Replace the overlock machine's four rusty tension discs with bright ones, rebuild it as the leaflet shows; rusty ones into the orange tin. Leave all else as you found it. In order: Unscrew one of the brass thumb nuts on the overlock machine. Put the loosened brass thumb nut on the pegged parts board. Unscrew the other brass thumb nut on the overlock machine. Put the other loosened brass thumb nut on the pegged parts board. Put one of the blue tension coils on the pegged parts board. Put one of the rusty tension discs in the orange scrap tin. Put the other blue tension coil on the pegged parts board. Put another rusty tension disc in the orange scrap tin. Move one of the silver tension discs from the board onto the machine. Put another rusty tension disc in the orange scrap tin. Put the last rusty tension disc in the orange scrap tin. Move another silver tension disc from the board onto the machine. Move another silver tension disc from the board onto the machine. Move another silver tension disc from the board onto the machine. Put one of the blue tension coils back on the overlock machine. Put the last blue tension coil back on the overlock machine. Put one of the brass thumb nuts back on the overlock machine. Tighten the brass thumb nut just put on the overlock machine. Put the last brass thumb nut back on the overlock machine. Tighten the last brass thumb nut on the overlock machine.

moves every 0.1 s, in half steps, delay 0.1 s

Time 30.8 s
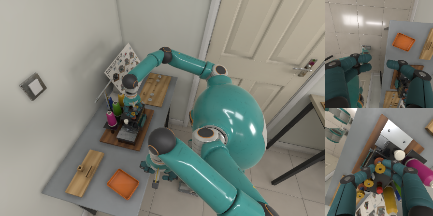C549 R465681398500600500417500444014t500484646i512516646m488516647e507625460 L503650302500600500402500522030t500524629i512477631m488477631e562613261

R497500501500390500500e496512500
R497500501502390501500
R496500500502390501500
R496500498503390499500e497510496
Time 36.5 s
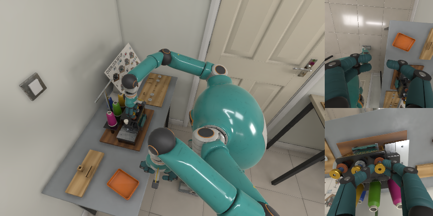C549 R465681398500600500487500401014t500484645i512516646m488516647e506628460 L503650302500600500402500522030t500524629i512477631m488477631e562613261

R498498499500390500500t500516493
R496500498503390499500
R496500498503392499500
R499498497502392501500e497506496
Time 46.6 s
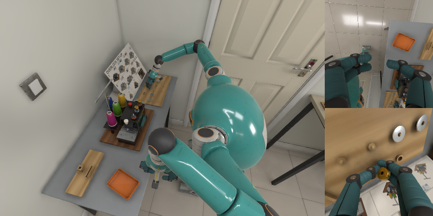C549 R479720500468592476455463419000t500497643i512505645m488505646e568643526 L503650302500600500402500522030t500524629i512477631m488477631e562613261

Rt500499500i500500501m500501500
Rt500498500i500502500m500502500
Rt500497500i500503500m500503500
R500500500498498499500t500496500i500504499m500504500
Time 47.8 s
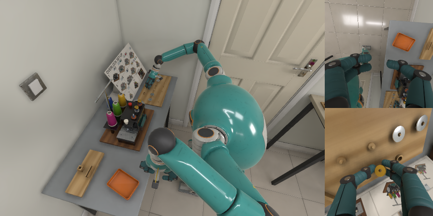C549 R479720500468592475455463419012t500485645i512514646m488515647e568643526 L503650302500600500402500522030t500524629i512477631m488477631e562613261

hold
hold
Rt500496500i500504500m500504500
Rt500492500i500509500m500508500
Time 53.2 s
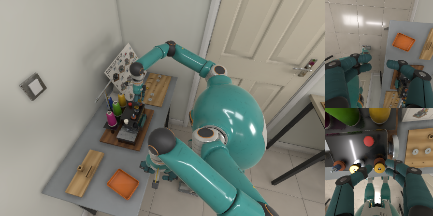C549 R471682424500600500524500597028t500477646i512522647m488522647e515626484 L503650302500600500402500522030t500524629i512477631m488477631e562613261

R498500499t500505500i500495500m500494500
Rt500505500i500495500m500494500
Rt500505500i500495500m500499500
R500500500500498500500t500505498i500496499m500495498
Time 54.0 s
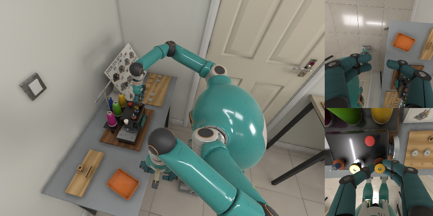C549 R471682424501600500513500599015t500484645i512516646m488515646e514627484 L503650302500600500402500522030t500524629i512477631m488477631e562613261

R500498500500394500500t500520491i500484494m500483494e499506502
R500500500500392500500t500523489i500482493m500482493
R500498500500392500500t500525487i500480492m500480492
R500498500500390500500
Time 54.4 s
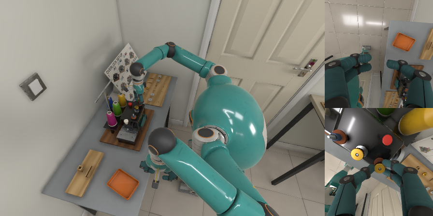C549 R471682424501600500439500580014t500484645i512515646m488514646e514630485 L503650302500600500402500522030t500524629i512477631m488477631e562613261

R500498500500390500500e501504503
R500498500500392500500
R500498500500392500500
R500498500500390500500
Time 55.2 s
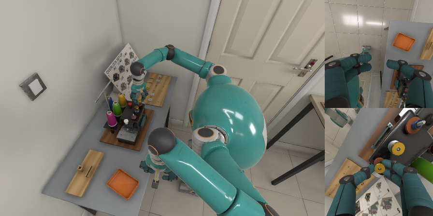C549 R471682425500600500419500442013t500484645i512515646m488514646e514633485 L503650302500600500402500522030t500524629i512477631m488477631e562613261

R498498499500390500500
R498498499500392500500
R498498499501392498500e497504496
R498498499501392498500
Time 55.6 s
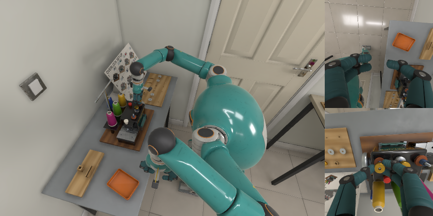C549 R471682425500600500497500400013t500484645i512515646m488514646e513636485 L503650302500600500402500522030t500524629i512477631m488477631e562613261

R498498499500390500500
R498498499500390500500e500504500
R499498497502392501500
R499498497502392501500
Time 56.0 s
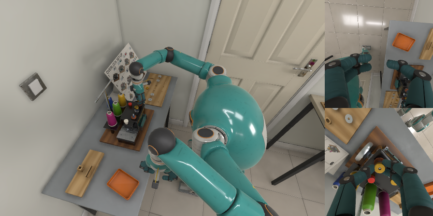C549 R470682425501600500571499430013t500484645i512515646m488514646e513637484 L503650302500600500402500522030t500524629i512477631m488477631e562613261

R499498497500390500500
R499498497500390500500e500502500
R499498497500392500500
R501498498500392500500
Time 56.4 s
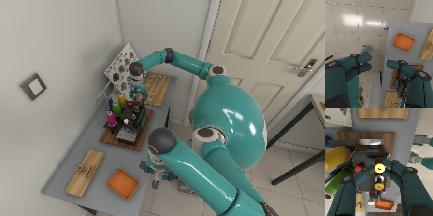C549 R470682424501600500600499495013t500484645i512516647m488514646e512638484 L503650302500600500402500522030t500524629i512477631m488477631e562613261

R501498498500392500500
R501498498500398500500e500500500
R500498500500436500500i500480491
R498498499
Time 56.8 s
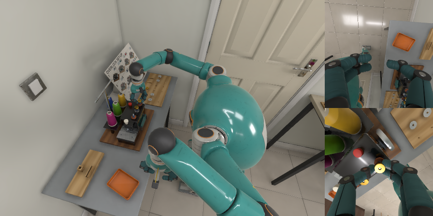C549 R470682424501600500569499572013t500484645i512516647m488514646e512639484 L503650302500600500402500522030t500524629i512477631m488477631e562614261

hold
hold
Rt500513495i500489496m500490496
R498498499499504502500t500501500i500499500m500499500
R498498499499514502500t500499500i500501500m500501500
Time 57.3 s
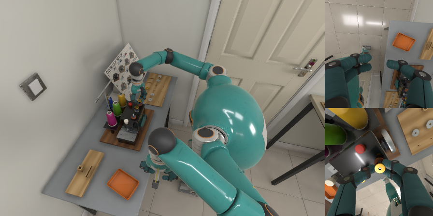C549 R470682424500600500567500574015t500483645i512517647m488516647e512639484 L503650302500600500402500522030t500524629i512477631m488477631e562614261

R500500500500528500500t500497500i500502500m500502500
R499500502500560500500t500497499i500503499m500502499
R499500502500592500500t500495499i500504499m500505499e502492501
R499500502500608500500t500497500i500504499m500505499
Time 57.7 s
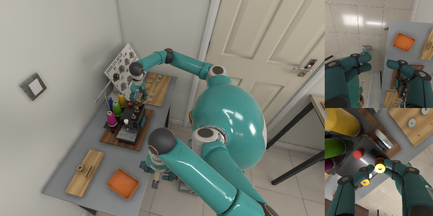C549 R470682424500600500592500539023t500479645i512520646m488519647e512638484 L503650302500600500402500522030t500524629i512477631m488477631e562613261

R499500502500610500500t500498501i500502500m500503500
R501504503500608500500
R501500503500608500500e503490504
R501500503500610500500
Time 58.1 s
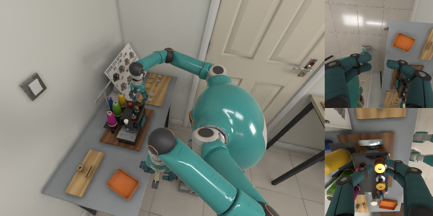C549 R470682424500600500595500468028t500477646i512522646m488522646e512638484 L503650302500600500402500522030t500524629i512477631m488477631e562613261

R502500501500610500500
R502498501499608502500
R502500501499608502500e503492504
R502500501500608500500
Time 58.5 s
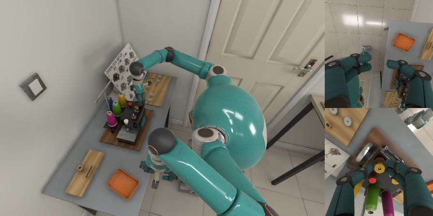C549 R470682425500600500541500409028t500477646i512522646m488522646e513637485 L503650302500600500402500522030t500524629i512477631m488477631e562613261

R502500501500608500500
R503500499500610500500e504486502
R503500499500610500500
R501498498500610500500
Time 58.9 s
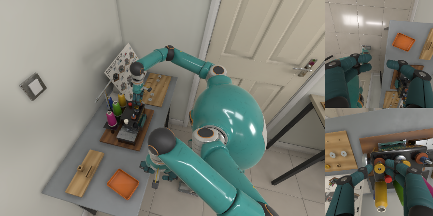C549 R471682425500600500451501413028t500477646i512522646m488522646e514634485 L503650302500600500402500522030t500524629i512477631m488477631e562613261

R500500500499608502500
R501500498499608502500e502492501
R501500498500608500500
R501500498500610500500
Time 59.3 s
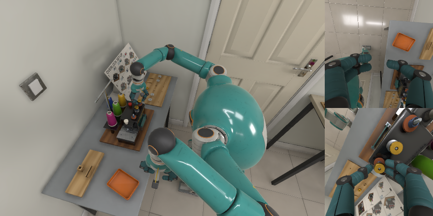C549 R471682424500600500406500466028t500477646i512522646m488522646e514633485 L503650302500600500402500522030t500524629i512477631m488477631e562613261

R501500498499610502500e501488498
R498500499499610502500
R498500499497608501500
R499500497498608499500e503484499
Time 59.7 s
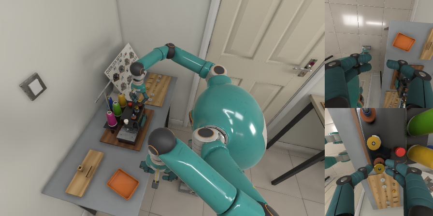C549 R471682424500600500416500555028t500477646i512522646m488522646e514631485 L503650302500600500402500522030t500524629i512477631m488477631e562613261

R498500499500608500500
R498498499500610500500
R498500499500610500500
R497500501500608500500
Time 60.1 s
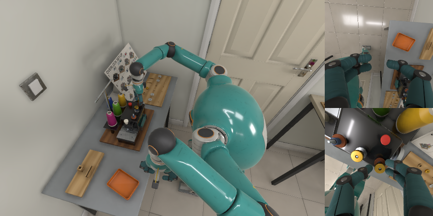C549 R471682424501600500484500599028t500477646i512522646m488522646e514628484 L503650302500600500402500522030t500524629i512477631m488477631e562613261

R498500499500600500500e504486500
R500500500500564500500
hold
R500502500500504500500
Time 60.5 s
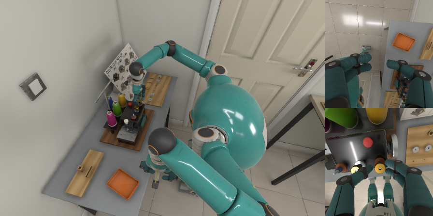C549 R471682424501600500532500595028t500477646i512522646m488522646e515626484 L503650302500600500402500522030t500524629i512477631m488477631e562613261

hold
hold
R500500500500498500500t500505500i500496500m500496500
R500500500500496500500m500495500
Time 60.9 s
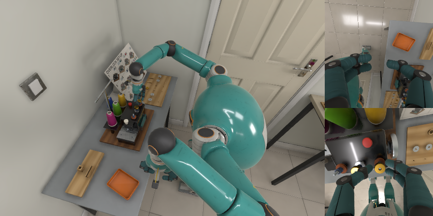C549 R470682424501600500532500595027t500478646i512522646m488522646e515626484 L503650302500600500402500522030t500524629i512477631m488477631e562613261

R500500500500492500500t500506500i500496500m500495500
R500500500500482500500t500505500i500496500m500495500
R502500501500446500500t500501500i500496500m500499500
R502500501500410500500t500500499i500495500
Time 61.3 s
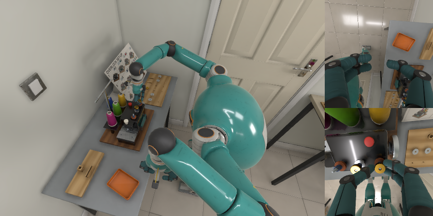C549 R471682424501600500512500599018t500482646i512517647m488518647e514627484 L503650302500600500402500522030t500524629i512477631m488477631e562613261

R502500501500394500500t500508497i500497499m500495498
R503500499500392500500t500515495i500493497m500490497e499506502
R503500499500390500500t500516494i500491496m500489496
R501500503500388500500t500516493i500489496m500488496
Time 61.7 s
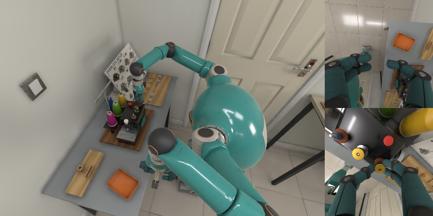C549 R471682424500600500436500577015t500484645i512516646m488517646e514629484 L503650302500600500402500522030t500524629i512477631m488477631e562613261

R501500503500388500500t500516493i500489496m500487496
R501500503500390500500e499508502
R500500504500390500500
R498500504502390501500
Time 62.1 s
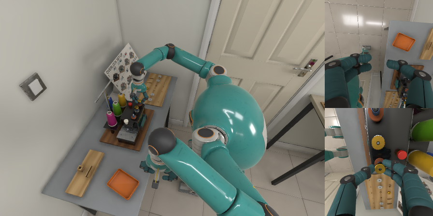C549 R471682424500600500400500504014t500484645i512516646m488517647e514632485 L503650302500600500402500522030t500524629i512477631m488477631e562614261

R498500504502390501500e498506499
R498500504501390498500
R496500503501392498500
R497500501500390500500
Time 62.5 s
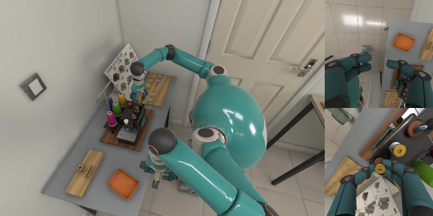C549 R471682425501600500429501429014t500484645i512516646m488517647e514634485 L503650302500600500402500522030t500524629i512477631m488477631e562613261

R496500500500388500500e500502500
R496500500500390500500
R496500498500390500500
R496500498500390500500
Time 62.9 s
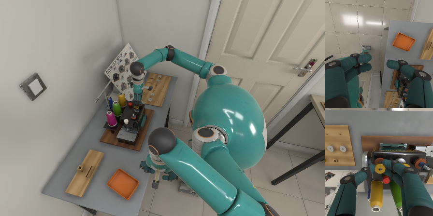C549 R471682425500600500505500400014t500484645i512516646m488517647e513635485 L503650302500600500402500522030t500524629i512477631m488477631e562613261

R496500498501390498500
R497500496501390498500e496500494
R497500496500388500500
R498500495500388500500
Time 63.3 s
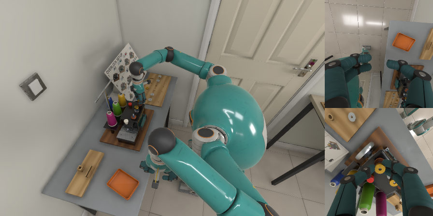C549 R470682425500600500577500436014t500485645i512516646m488517647e513637485 L503650302500600500402500522030t500524629i512477631m488477631e562613261

R498500495500390500500
R500500496500390500500
R500500496500390500500e499498497
R500500496500388500500
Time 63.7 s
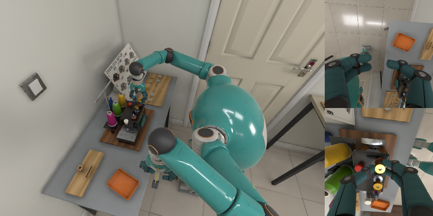C549 R470682424500600500599500514014t500485645i512516646m488517647e512638484 L503650302500600500402500522030t500524629i512477631m488477631e562613261

R502500496500390500500
R502500496500398500500
R502500496500436500500
R503500499500476500500
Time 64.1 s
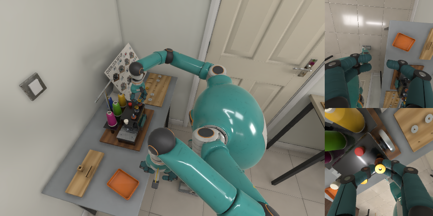C549 R470682424500600500568500573014t500485645i512516646m488517647e512639484 L503650302500600500402500522030t500524629i512477631m488477631e562613261

hold
hold
Rt500512495i500492497m500490496
R501500498500504500500t500504499i500497499m500497499
R501500498500514500500t500499500i500501500m500501500
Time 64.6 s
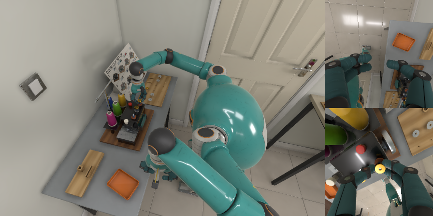C549 R470682424500600500567500574015t500484646i512516646m488517647e512639484 L503650302500600500402500522030t500524629i512477631m488477631e562613261

R501500498500530500500t500498500i500502500m500502500
R500500500500562500500t500497500i500503500m500503500
R499500502500592500500t500496500i500504500m500504500e503490504
R499500502500606500500t500495500i500504500
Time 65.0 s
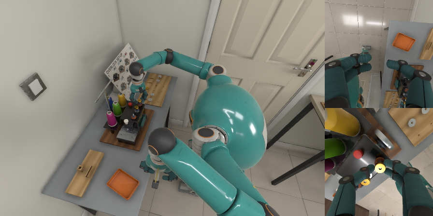C549 R470682424500600500592500539022t500481646i512520647m488521647e512638484 L503650302500600500402500522030t500524629i512477631m488477631e562613261

R499498502500608500500m500502500
R501500503500610500500i500501500
R501500503500610500500e503494504
R501500503499610502500
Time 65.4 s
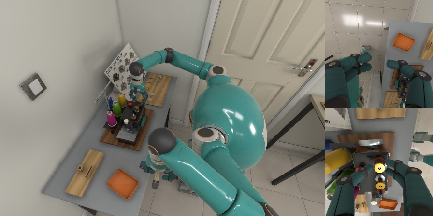C549 R470682424501600500591500459028t500477646i512523647m488522647e513637484 L503650302500600500402500522030t500524629i512477631m488477631e562613261

R501500503499610502500
R501500503500610500500e505488504
R502500501500610500500
R502498501500608500500
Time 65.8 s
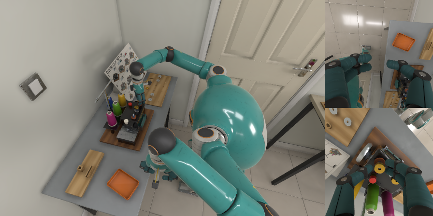C549 R470681425500600500531500405028t500477646i512523647m488522647e513635485 L503650302500600500402500522030t500524629i512477631m488477631e562613261

R502502501500608500500
R502500501500610500500e502490501
R503500499499610502500
R501500498499610502500
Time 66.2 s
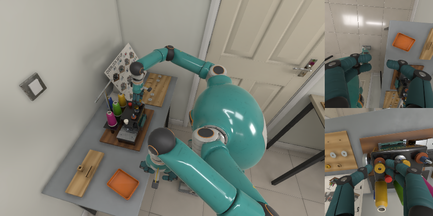C549 R471681425500600500460501408028t500477646i512523647m488522647e513635485 L503650302500600500402500522030t500524629i512477631m488477631e562613261

R501500498500608500500e504488502
R501498498498608499500
R501498498499608502500
R501502498500610500500
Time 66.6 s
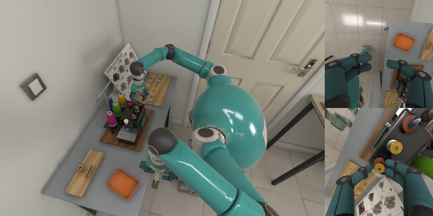C549 R471681424500600500406500466028t500477646i512523647m488522647e514632485 L503650302500600500402500522030t500524629i512477631m488477631e562613261

R499500497500610500500e501490498
R499500497499610502500
R498498499499610502500
R500500500500608500500e503486499
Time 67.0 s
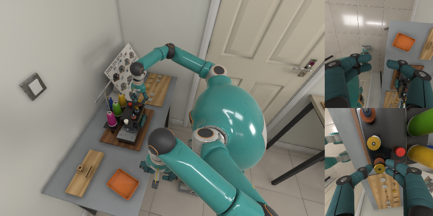C549 R471681424500600500417500555028t500477646i512523647m488522647e514630485 L503650302500600500402500522030t500524629i512477631m488477631e562614261

R498500499500608500500
R498500499500608500500
R498502499500610500500
R498500499499610502500e503484499
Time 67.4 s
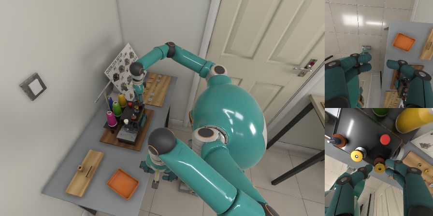C549 R471682424501600500474500596028t500477646i512523647m488522647e514628484 L503650302500600500402500522030t500524629i512477631m488477631e562613261

R498500499499602502500
R497498501500562500500
R499502502500522500500
hold
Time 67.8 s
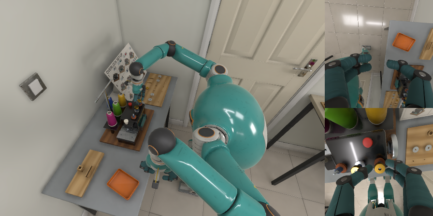C549 R470682424500600500532500595028t500477646i512523647m488522647e515626484 L503651302500600500402500522030t500524629i512477631m488477631e563613261

hold
R501500498500498500500t500505500i500496500m500495500
R501500498500496500500t500506500i500495500m500494500
R502500501500492500500t500506500i500495500m500494500
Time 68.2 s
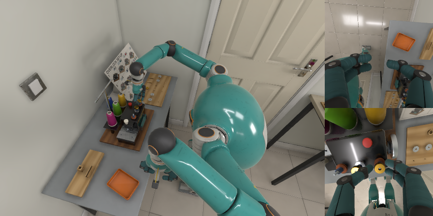C549 R470682424500600500532500595024t500479646i512521647m488520647e515626484 L503650302500600500402500522030t500524629i512477631m488477631e563613261

R502500501500482500500t500506500i500495500m500494500
R502500501501446498500t500501500i500495500m500499500
R503500499501410498500t500503499i500499499m500498499
R503502499500394500500t500509496i500495497m500494497e498508504
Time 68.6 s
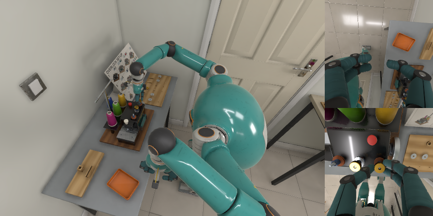C549 R471681424500600500493500600018t500482646i512517647m488517647e514628484 L503650302500600500402500522030t500524629i512477631m488477631e563613261

R502502501500390500500t500515494i500490496m500489496
R502498501500390500500t500517492i500486495m500486495
R502498501500390500500i500487496
R502500501500390500500e499508502
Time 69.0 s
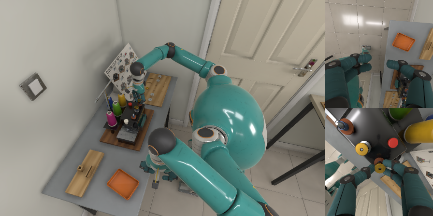C549 R471682424500600500422500562015t500484645i512517646m488516647e514630485 L503650302500600500402500522030t500524629i512477631m488477631e562613261

R502498501501390498500t500516493
R501498503501390498500
R499500502500388500500
R499498502500390500500e501504503
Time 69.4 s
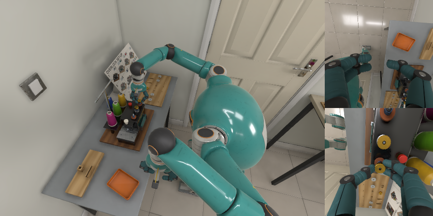C549 R471682424500600500401500484015t500484645i512516646m488516647e514633485 L503650302500600500402500522030t500524629i512477631m488477631e562613261

R499498502500390500500
R499500502501390498500
R500500500501390498500
R498498499500390500500e500502500
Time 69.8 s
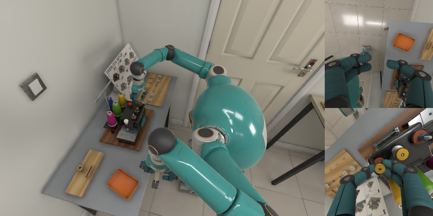C549 R471682425501600500437500422015t500484645i512516646m488516647e514634485 L503650302500600500402500522030t500524629i512477631m488477631e562614261

R498498499500390500500
R498498499500390500500
R498500499500388500500
R499500497500390500500
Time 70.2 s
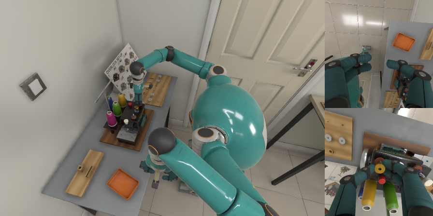C549 R471682425500600499526499403015t500484645i512516646m488516647e513636485 L503650302500600500402500522030t500524629i512477631m488477631e562613261

R499498497503390499500e499500497
R499498497502390501500
R499498497500388500500
R499498497500390500500
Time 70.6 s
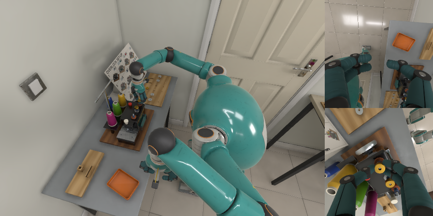C549 R470681425500600500589500454015t500484645i512516646m488516647e513637484 L503650302500600500402500522030t500524629i512477631m488477631e562613261

R502500496500390500500e497504496
R502498496500390500500
R502498496500388500500
R502500496500388500500e499498497
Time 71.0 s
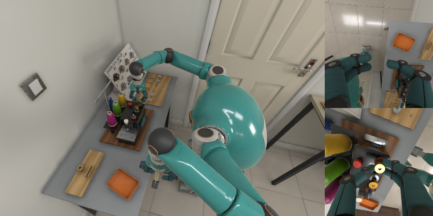C549 R470681424500600500594500534015t500484645i512516646m488515647e512639484 L503650302500600500402500522030t500524629i512477631m488477631e562613261

R502498496502396501500
R501498498502436501500
R501500498500478500500
hold
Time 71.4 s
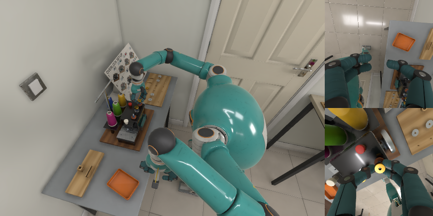C549 R470681424500600500566500575015t500484645i512516646m488516647e512639483 L503650302500600500402500522030t500524629i512477631m488477631e562613261

hold
Rt500508497i500494498m500493498
R500498500500504500500t500501500i500499500m500499500
R500498500500512500500t500498500i500501500m500501500
R500500500500528500500t500497500i500502500m500503500
